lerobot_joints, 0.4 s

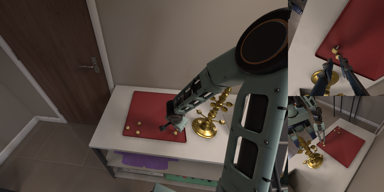R joints -6 33 25 131 -85 31 131, 434 126 75, 34 -16 -93, 42 91 -1, 23. Torso joints 408. Camera -5 166 727, 66 27 -70, 38 -93 0
{"j1.pos": -6.3, "j2.pos": 33.1, "j3.pos": 25.4, "j4.pos": 131.4, "j5.pos": -85.1, "j6.pos": 30.9, "j7.pos": 131.3, "grip.pos": 17, "t1.pos": 407.7}

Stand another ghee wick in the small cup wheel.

{"j1.pos": -22.6, "j2.pos": 42.8, "j3.pos": 22.8, "j4.pos": 121.1, "j5.pos": -75.0, "j6.pos": 55.7, "j7.pos": 158.6, "grip.pos": 24, "t1.pos": 407.7}
